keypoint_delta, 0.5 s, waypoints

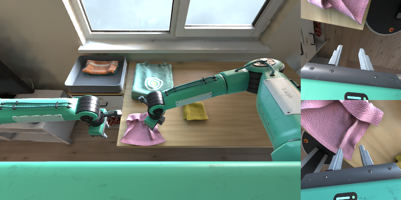R 23 619 281, 0 100 0, 57 -1 82, 42. L -217 589 235, 0 100 0, 0 0 -100, 42. Base. Head 0 54. Camera 1456, 0 81 58, 100 0 0

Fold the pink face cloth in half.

R520507476535500490463500512 L553521500501500500501500500 B500500500
